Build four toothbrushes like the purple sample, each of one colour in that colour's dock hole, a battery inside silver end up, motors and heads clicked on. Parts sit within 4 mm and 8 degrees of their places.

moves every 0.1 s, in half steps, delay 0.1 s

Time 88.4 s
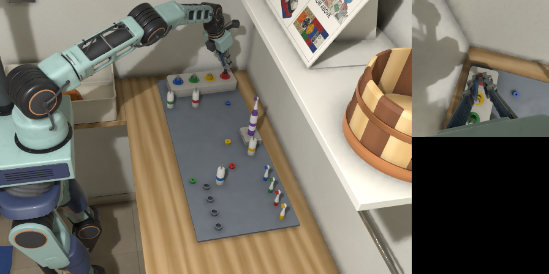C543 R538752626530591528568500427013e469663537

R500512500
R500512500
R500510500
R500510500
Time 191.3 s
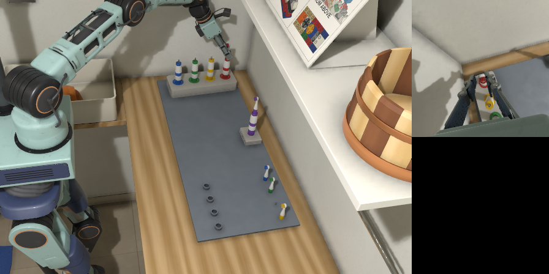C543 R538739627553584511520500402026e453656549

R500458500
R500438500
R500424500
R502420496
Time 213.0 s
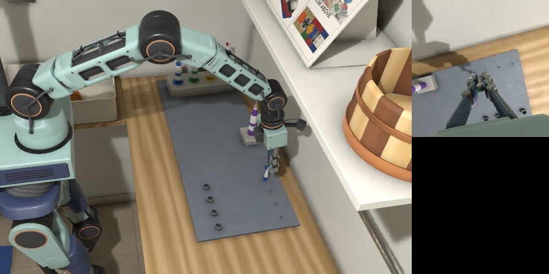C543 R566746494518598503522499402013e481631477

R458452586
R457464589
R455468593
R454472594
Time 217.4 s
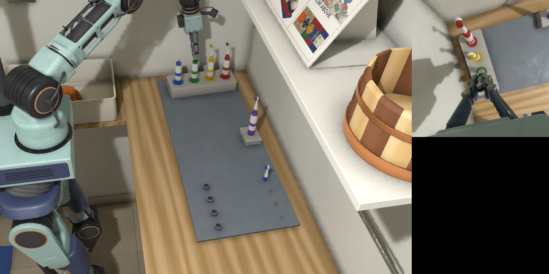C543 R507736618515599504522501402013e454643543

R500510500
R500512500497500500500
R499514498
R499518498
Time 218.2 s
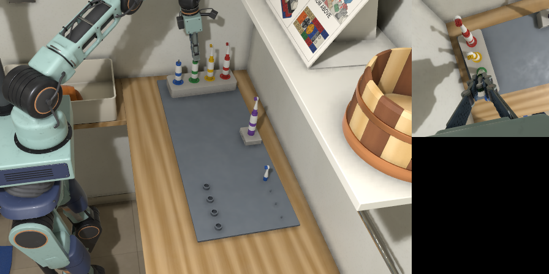C543 R507738618516599503521500402013e453644544

R499526498
R498528497
R498530497
R498534497
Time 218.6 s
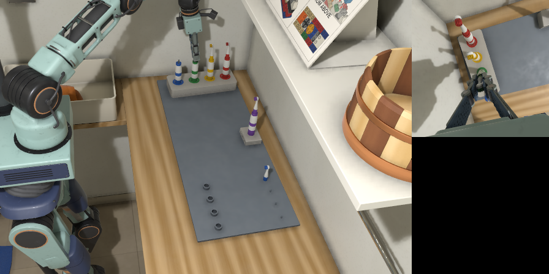C543 R507738618516599504521500402013e453644544

R498536497
R498540497
R496542495
R499534498
R496534498
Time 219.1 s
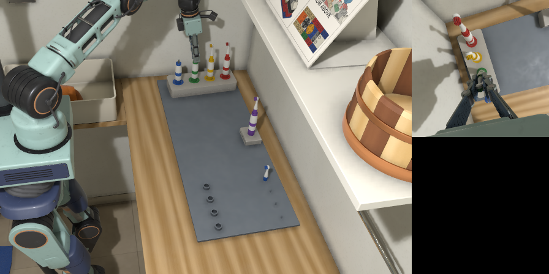C543 R507739618517599504521500402013e453644544

hold
hold
hold
R499520498
R499508498
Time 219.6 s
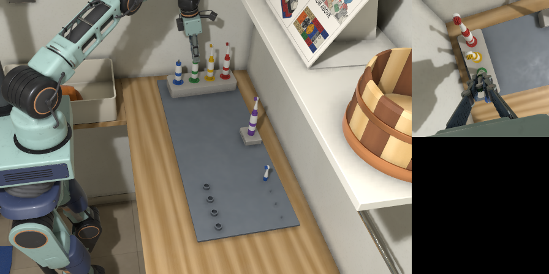C543 R507739618517599504521500402013e453644544

R500504500
R500502500498500504513
hold
hold
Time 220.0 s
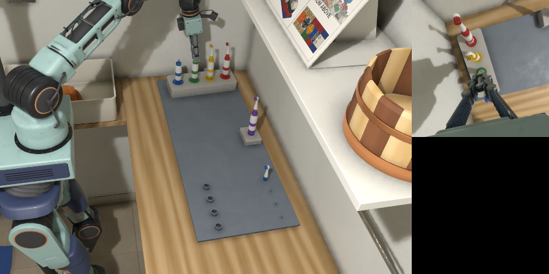C543 R508740618515599503522499402018e454645544

hold
R498498501
R500490500
R500478500
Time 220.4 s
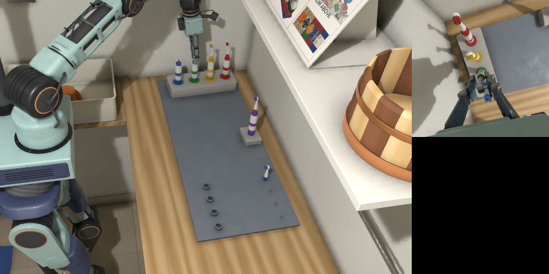C543 R507739618514599502521499402026e454645544

R500458500
R500440500
R500430500
R500426497
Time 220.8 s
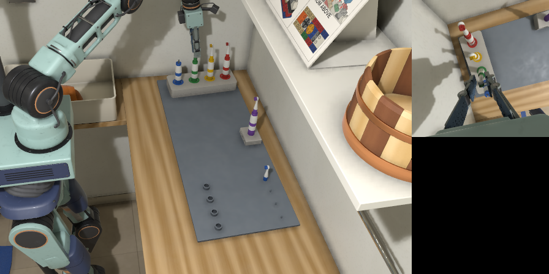C543 R507731618514599503522499402026e453642543

R502438486
R504454469
R509470440
R516480417
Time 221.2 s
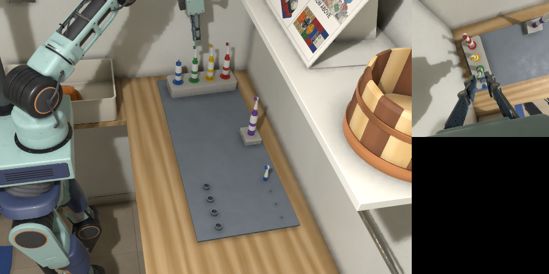C543 R508717613514599503522500402026e452630537

R523492402499500498500
R525502398
R527510398
R533516399
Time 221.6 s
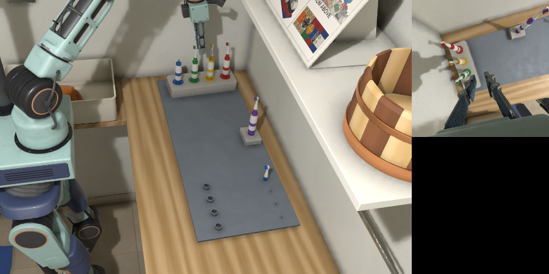C543 R512715595516599503522499402026e451619526

R536522399
R538524402e518480445
R539524404500500500500e521486448
R543526401
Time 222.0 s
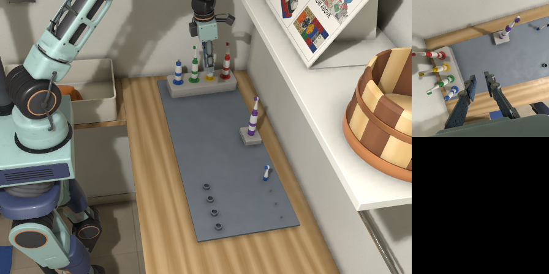C543 R520720570515599503522499402026e455612511

R545526407
R547530408
R550532408
R550532411
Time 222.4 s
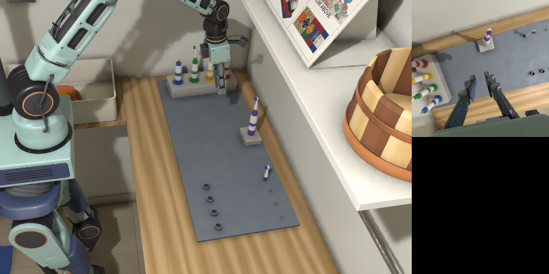C543 R530727549515599503522499402026e460612502

R553530411
R556530412
R558532412
R561534415
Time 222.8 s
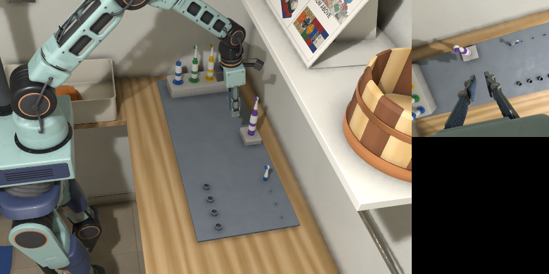C543 R540732532515599502522499402026e465614496

R563534418
R564534420500500497500
R565536424
R563538428
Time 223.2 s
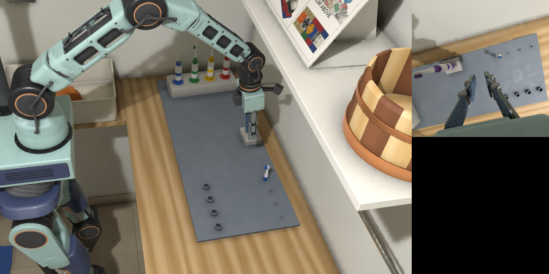C543 R555741511515599503522499402026e477624485

R558540440
R546540455
R528534474
R514526489
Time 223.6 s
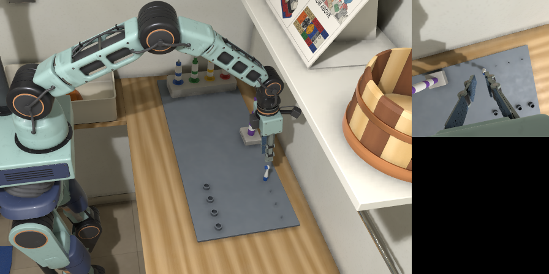C543 R566750499515599503522499402026e484635481

R505514496
R500506500
hold
R500500500
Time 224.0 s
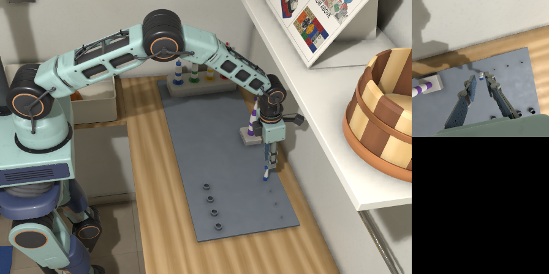C543 R568752498516599502522499402026e484636481

hold
hold
R500508500502500499500
R500518500
R500534500502500499500
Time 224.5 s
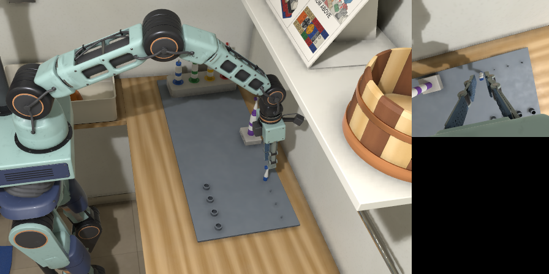C543 R568753498516599503522499402026e484636480

R501548502500500497500
R500560500
R500560500
R500550500
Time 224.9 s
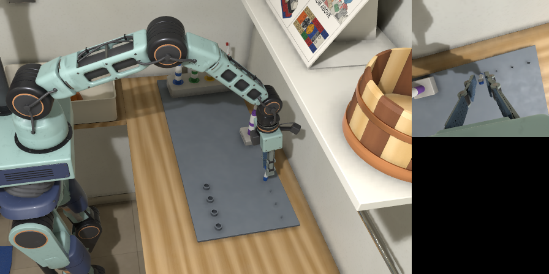C543 R568763498517598503522499402026e487641481

R500536500
R500520500
R499508498
hold
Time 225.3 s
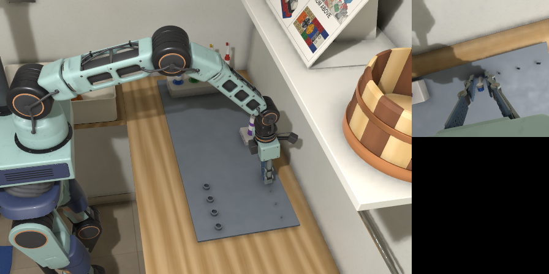C543 R568771498518598503522499402026e489647481

hold
hold
R500500500500500500474
hold
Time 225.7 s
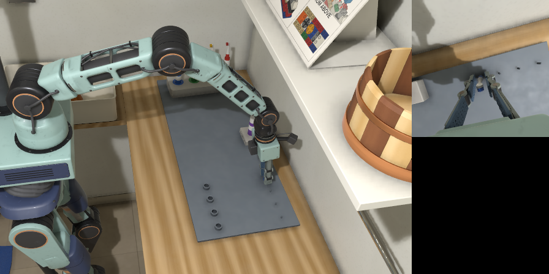C543 R568771498518598503522499402026e489647481

hold
hold
hold
hold
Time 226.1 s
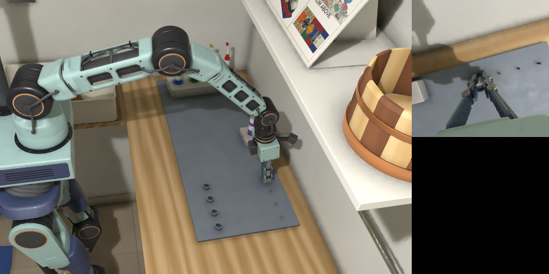C543 R568771498518598503522499402013e489647481

hold
hold
R500490500
R498478501
R493464508
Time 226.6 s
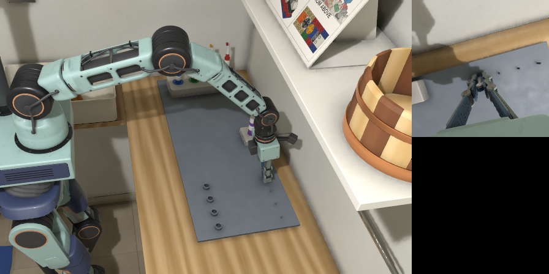C543 R568771498518598503522499402013e489646481

R486456518
R473452541
R458454563
R449456578
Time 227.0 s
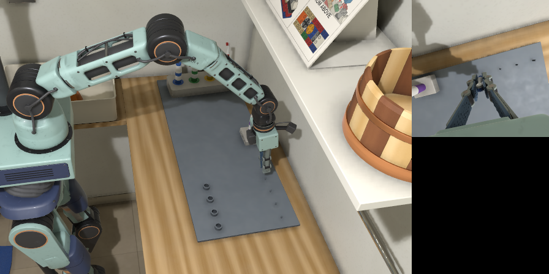C543 R563760505518598503522499402013e484635486

R444460584
R440462586
R440464586
R442464588e465468540
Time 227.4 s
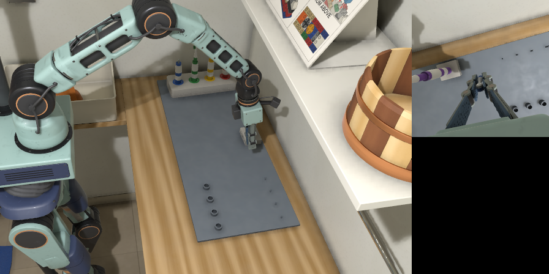C543 R553753521518598503522499402013e477628494

R442466588
R442464588
R440466586
R439466588
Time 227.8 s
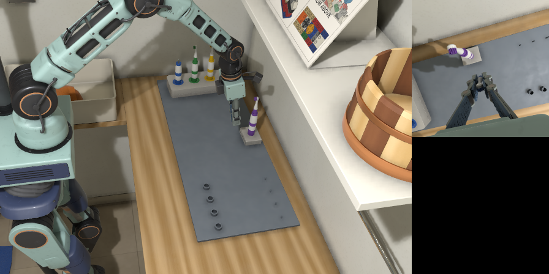C543 R540745540518598503522499402013e469621504

R440468586
R442466588
R442468588
R440470589501498502500
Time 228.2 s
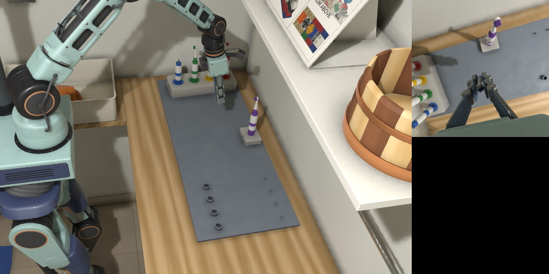C543 R526736562518598503522499402013e458616515

R438472590
R438472590
R440474589
R438478590
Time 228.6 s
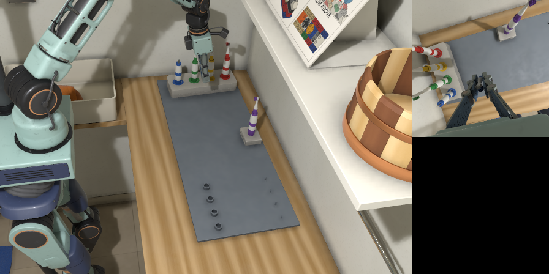C543 R514731579517598504522500403013e452616521

R438484590
R438492590
R440500589
R449512578
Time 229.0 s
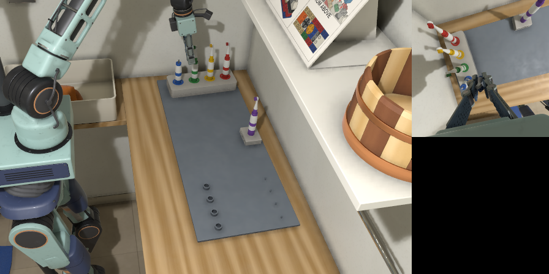C543 R499727602517598504522500403013e444621534

R459522562
R475528537
R488528517
R496518505
